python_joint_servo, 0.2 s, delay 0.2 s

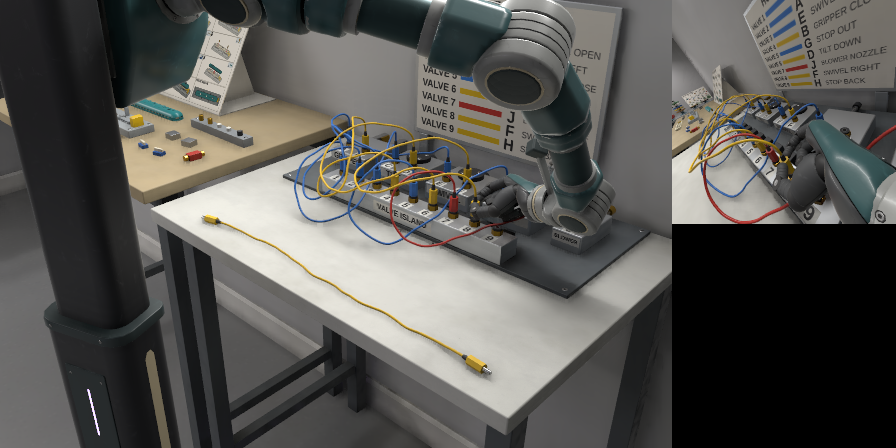R joints 35 77 -89 67 14 61 108, 388 -382 75, -8 86 -51, 99 13 5, 1, tips 19 36 106, 18 58 107, 7 46 62, -10 43 56, -22 42 51. Torso joints 842. Base. Camera -656 -643 600, 79 39 -46, 43 -90 -2
arm.servo_j([0.618, 1.336, -1.560, 1.167, 0.236, 1.066, 1.889])
arm.gripper.move(0.001)
arm.move_thumb(0.019, 0.036, 0.106)
arm.move_index(0.018, 0.058, 0.107)
arm.move_middle(0.007, 0.046, 0.062)
arm.move_ring(-0.010, 0.043, 0.056)
arm.move_little(-0.022, 0.042, 0.051)
torso.move(0.842)
base.move(0.000, 0.000, 0.000)

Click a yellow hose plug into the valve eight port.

arm.servo_j([0.578, 1.334, -1.539, 1.169, 0.293, 1.082, 1.781])
arm.gripper.move(0.000)
arm.move_thumb(0.019, 0.044, 0.102)
arm.move_index(0.020, 0.050, 0.103)
arm.move_ring(-0.010, 0.043, 0.055)
